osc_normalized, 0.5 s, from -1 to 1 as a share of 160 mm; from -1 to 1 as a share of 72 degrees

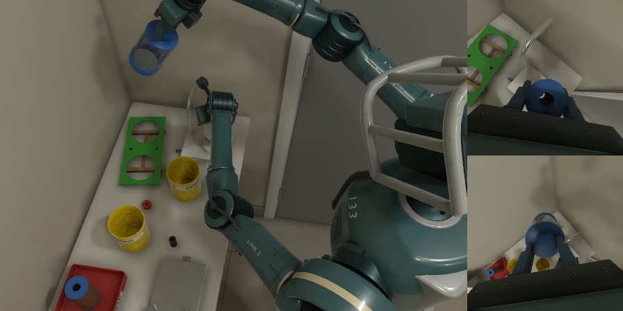R 693 -74 483, 52 13 -85, 7 -99 -11, 43. L 622 -136 155, 43 -28 -86, -54 -84 0, 55. Base. Camera 89 439 1106, 34 -44 -83, -78 -62 1

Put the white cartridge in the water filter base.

[0.000, 0.000, 0.000, 0.000, 0.000, 0.000, 0.40, 0.004, -0.003, -0.077, 0.000, 0.000, 0.000, 0.13, 0.000, 0.000, 0.000]
